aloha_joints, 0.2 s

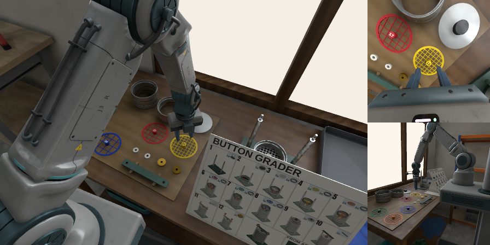R joints 19 45 6 114 -11 22 -42, 506 -111 86, 0 0 -100, 60 -80 0, 41. Torso joints 588. Base. Camera 59 -264 753, 59 21 -78, 35 -94 2
[0.326, 0.786, 0.100, 1.982, -0.193, 0.381, -0.725, 0.37, 0.588, 0.000, 0.000, 0.000]

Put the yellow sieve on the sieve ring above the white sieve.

[0.320, 0.823, 0.093, 1.972, -0.197, 0.355, -0.721, 0.37, 0.588, 0.000, 0.000, 0.000]
